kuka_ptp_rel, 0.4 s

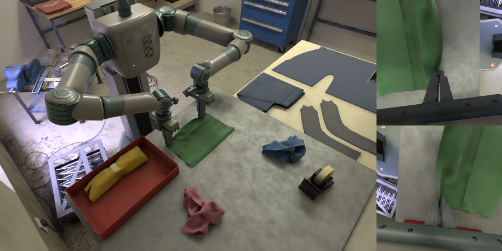R joints 102 41 -114 119 -91 71 -17, 524 -196 13, 1 0 -100, 100 5 1, 7. L joints 82 23 -88 112 -97 92 3, 514 37 13, 0 0 -100, -100 -6 0, 5. Torso joints 657. Base. Camera 1126 -593 887, -51 45 -73, 70 71 -5

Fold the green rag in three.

R: PTP_REL {A1 -0.10, A2 -0.10, A3 0.05, A4 -0.14, A5 -0.03, A6 0.00, A7 -0.02}
R: GRIP(7.5)
L: GRIP(6.5)
